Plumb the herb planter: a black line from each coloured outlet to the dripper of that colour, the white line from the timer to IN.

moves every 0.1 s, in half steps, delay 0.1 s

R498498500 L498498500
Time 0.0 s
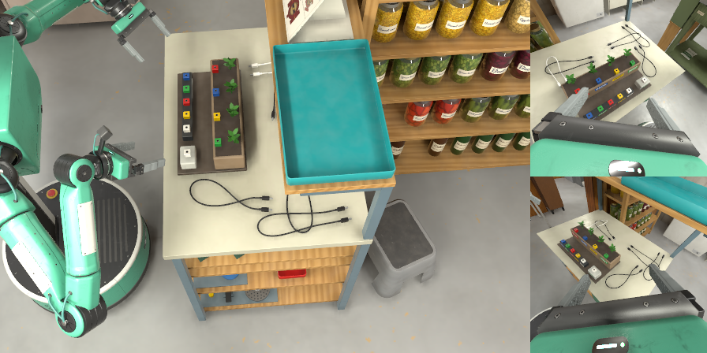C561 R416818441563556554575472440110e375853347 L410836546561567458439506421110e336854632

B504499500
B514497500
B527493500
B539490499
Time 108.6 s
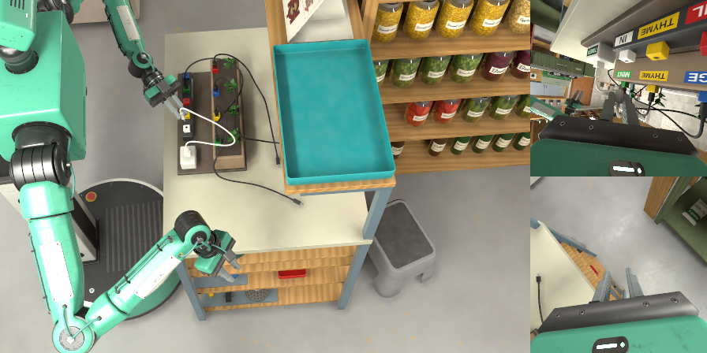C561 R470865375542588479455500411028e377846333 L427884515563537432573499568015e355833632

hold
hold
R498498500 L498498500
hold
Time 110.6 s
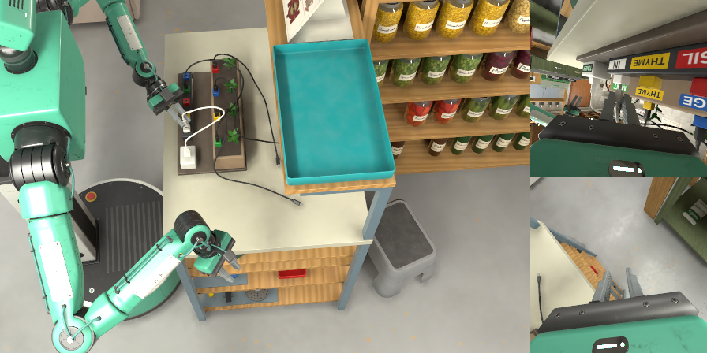C561 R470865375542588479455500411028e377846333 L428894515564537432573500568015e353841629

L500524498507500507500
L501534496510500512500
L503542496512500514500
L500544498505500509500
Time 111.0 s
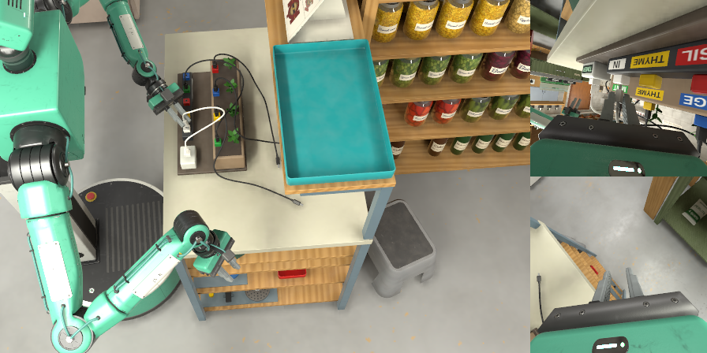C561 R469865375542588479455500411028e377846333 L428894515563540434573499568015e356839629

L500544500498498502500e488528488
L500542500492498497500
L500540502494498499500
L500532500
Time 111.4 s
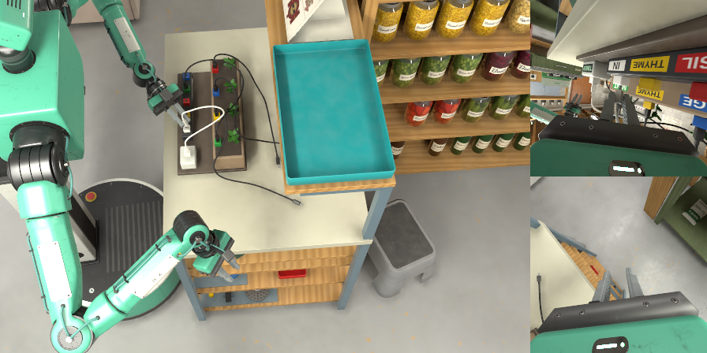C561 R469865375542588479455500411028e377846334 L428894515565532431573499568015e350843628

L502522498508500511500
L502516498
L500512498
L500510498
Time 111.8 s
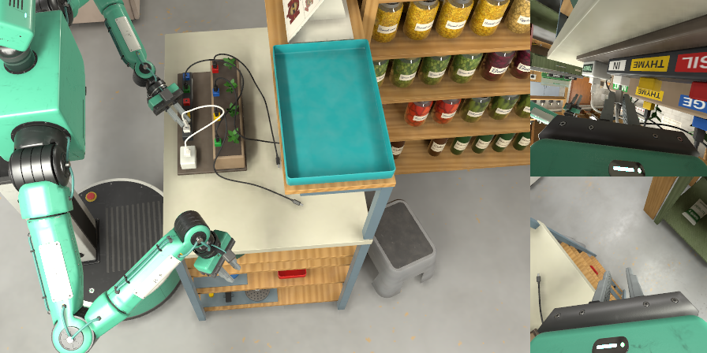C561 R470865375542588479455500411028e377846333 L428894515564535432573500568015e351842628

hold
hold
hold
L500498498504500503500
L500488498507500507500
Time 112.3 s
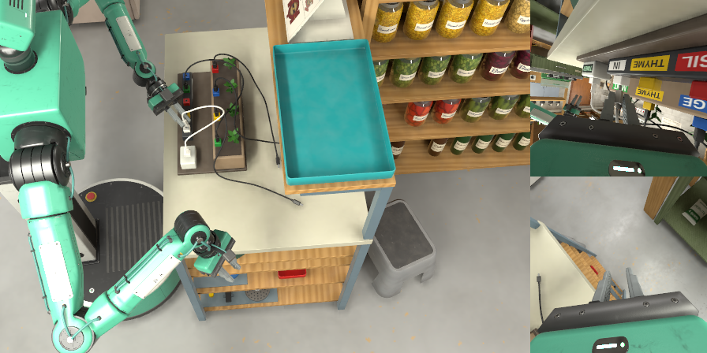C561 R470865375542588479455500411028e377846333 L428894515564536432573500568015e352841629

L500480498512500512500
L500480500518500517500e567448510
L498486500523500520500e570452505
L496492499523500520500e567458498
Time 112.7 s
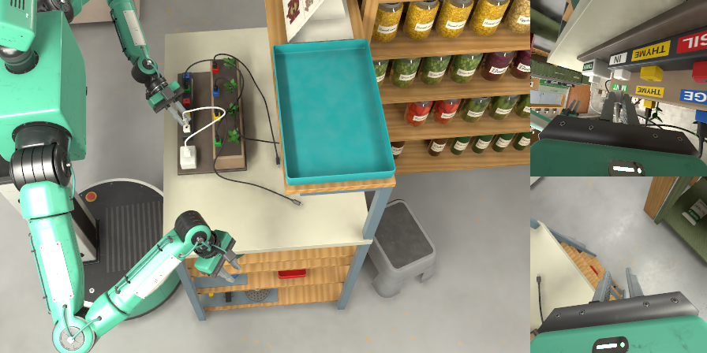C561 R470865375542588479455500411028e377846333 L429891515561546436573500569015e362834631

L496496499514502514500
hold
hold
hold
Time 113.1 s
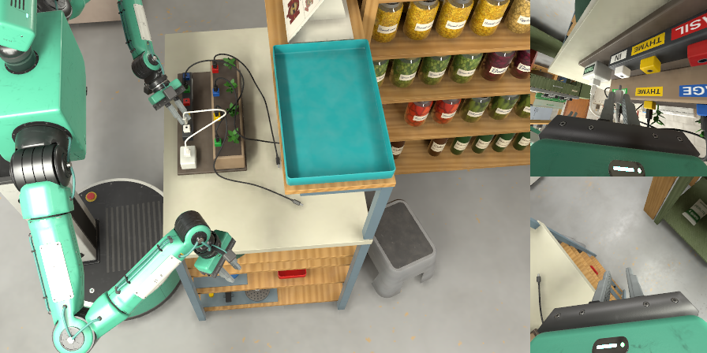C561 R470865374542588479455500411028e377846333 L428890515555559441573500568015e371827630

hold
hold
L498500500
L498502500
hold
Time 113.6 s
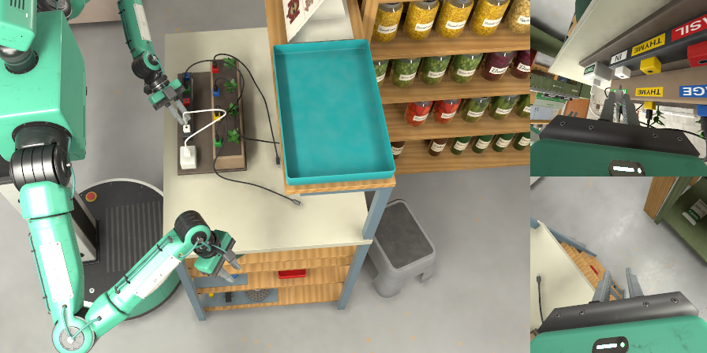C561 R470865375542588479455500411028e377846333 L428890515555559441573500568015e371827630

hold
hold
L498502500502500500500
L498504500504500503500
L498510502
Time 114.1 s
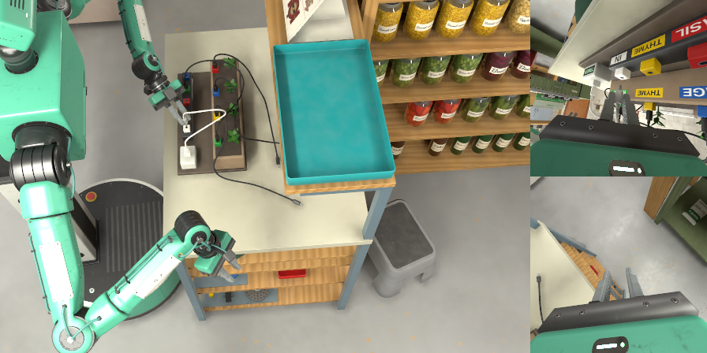C561 R470865375542588479455500411028e377846333 L428891515555560441573500568015e371828630

L498514502
L498516500
L498514500
L500514500
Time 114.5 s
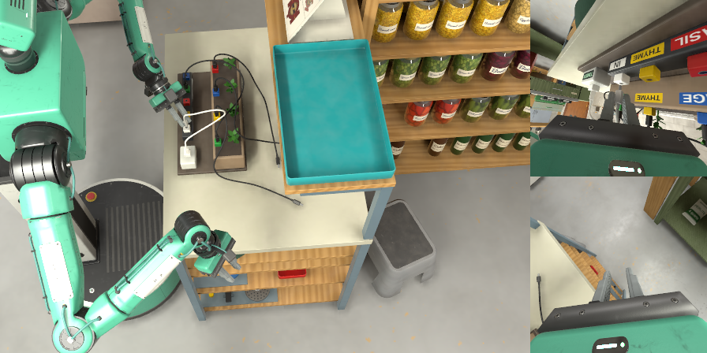C561 R470865375542588479455500411028e377846333 L428894515554561442573500568015e372829630

L500512500
L500514500
hold
hold
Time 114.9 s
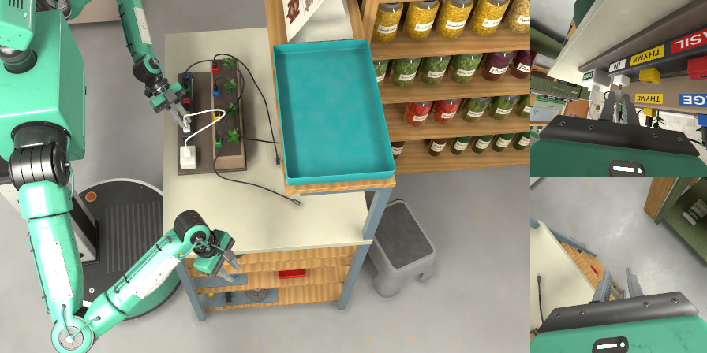C561 R470865375542588479455500411028e377846333 L428894515555559441573500568015e371830629

hold
L500510502
L500506502
L500506500
L502504498
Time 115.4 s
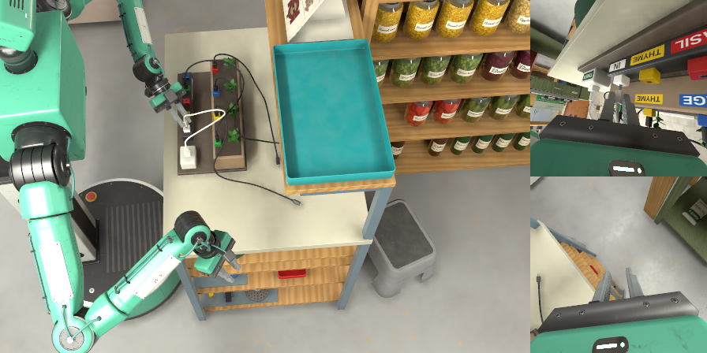C561 R470865374542588479455500411028e377846333 L428894515554560441573500568015e371830630

L503504496
hold
L505504495
L505504493
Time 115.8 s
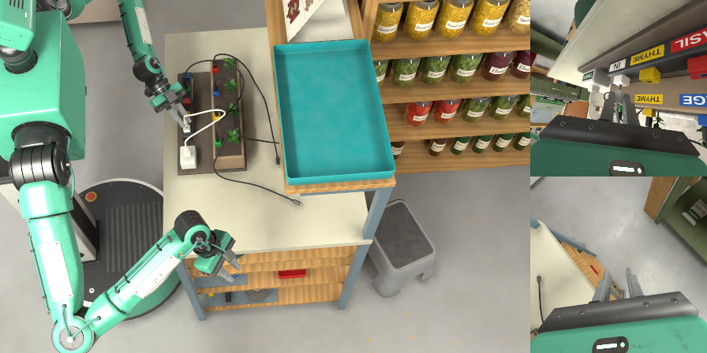C561 R470865375542588479455500411028e377846333 L428894515554561442573500568015e372829629

hold
L503506496
hold
hold
L500506500
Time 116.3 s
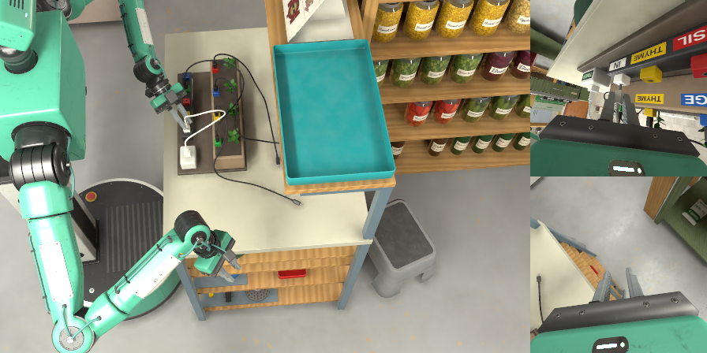C561 R470865375542588479455500411028e377846333 L429894514554560442573500568015e373830629

L498506502
L497506504
L495506503
L495506505
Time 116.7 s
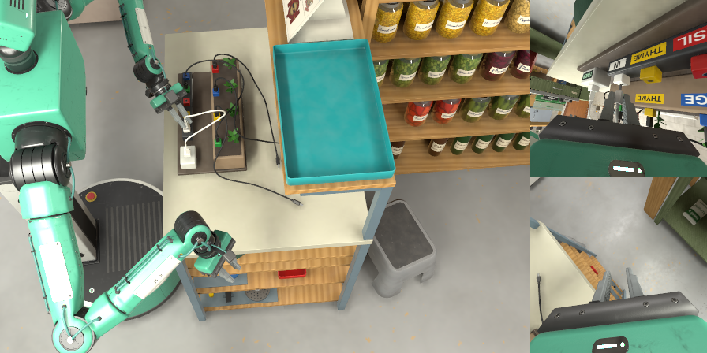C561 R470865374542588479455500411028e377846333 L429894514555560441573500568015e372830629

L493506507
L491506509
L491506509
L493506509
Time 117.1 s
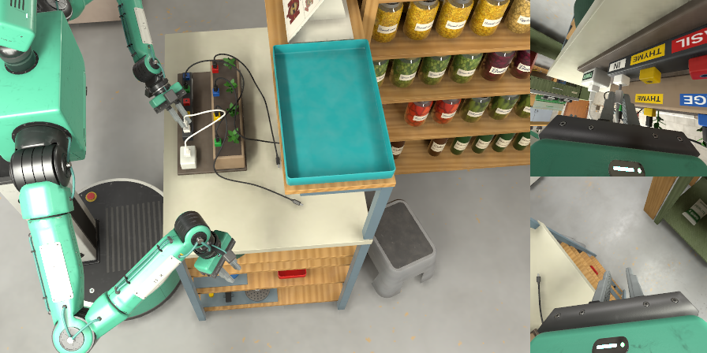C561 R470865374542588479455500411028e377846333 L428894515555560441573500568015e371830629

L493504509
hold
hold
hold
L496506501
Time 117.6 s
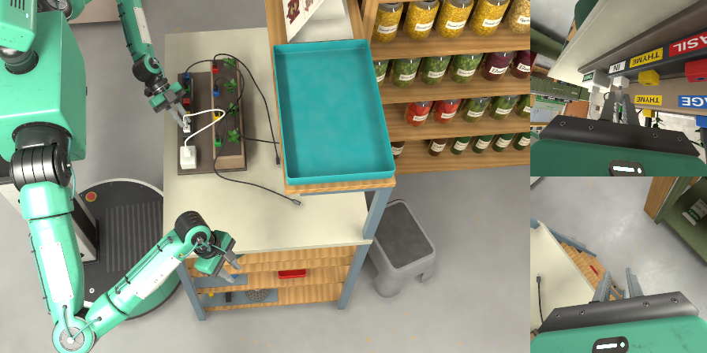C561 R470865374542588479455500411028e377846333 L428895515554560441573500568015e370830630

L498508500
hold
hold
L496506499
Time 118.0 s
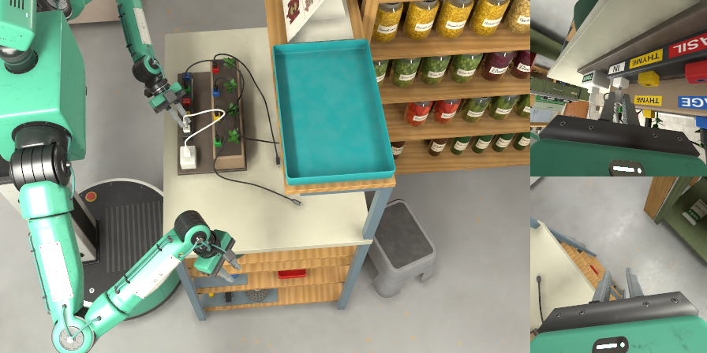C561 R470865375542588479455500411028e377846333 L428895515555560442573500568015e370830630

hold
hold
L498512500502500502500
L498520500505500505500
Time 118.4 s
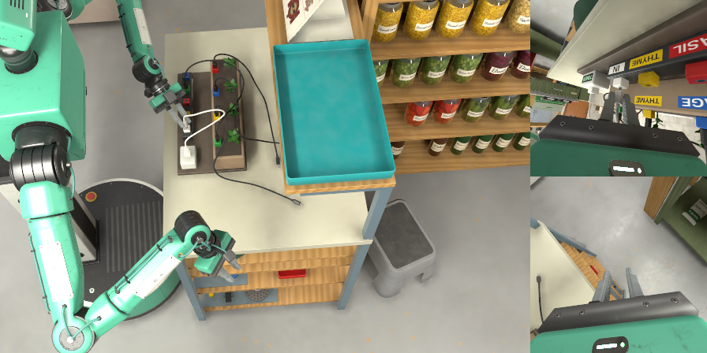C561 R470865375542588479455500411028e377846333 L428896515555560442573500568015e370830630

L500526498509500509500
L500534498510500512500
L500534500505498507500
L498526502496498499500e492516497
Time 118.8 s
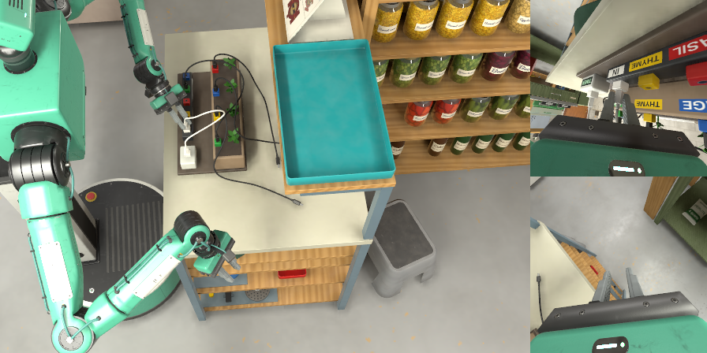C561 R470865375542588479455500411028e377846333 L428897515553564444573499568015e374830629

L495524503489500494500e474522500
L495524505489500492500
L495516505496500499500
L495506503503500507500
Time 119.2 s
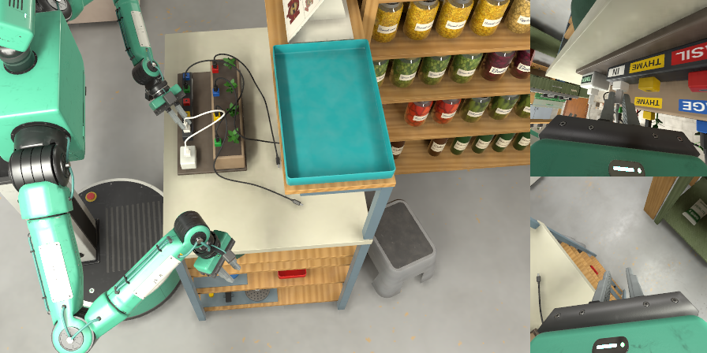C561 R470865374542588479455500411028e377846333 L428897515558556440572499569015e368833629

L495500503
L495496503
L495494503
hold
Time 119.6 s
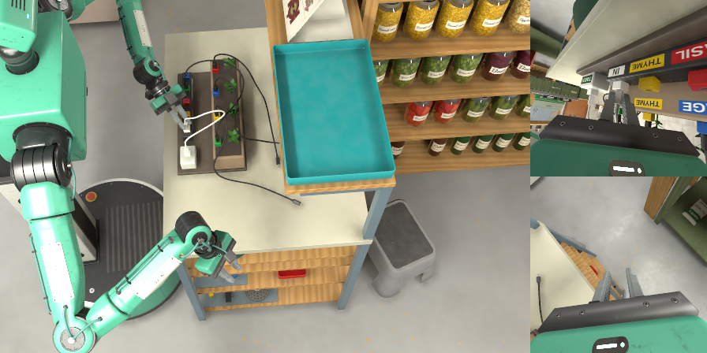C561 R470865374542588479455500411028e377846333 L428897515556559441573500569015e369832629

hold
hold
L493494505500502500514
hold
hold
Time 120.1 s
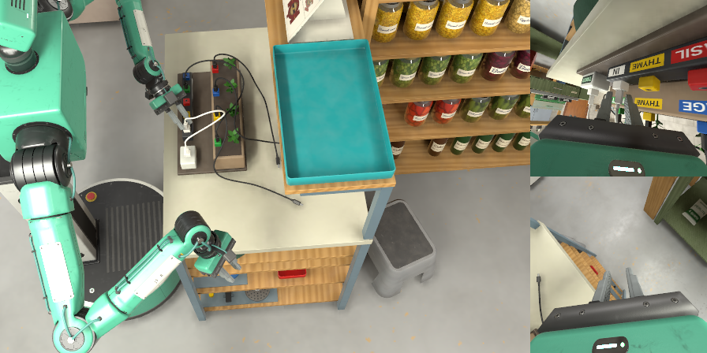C561 R470865374542588479455500411028e377846333 L428897515555559441573500568029e370832629

hold
L495494505
L488484514
L473464528
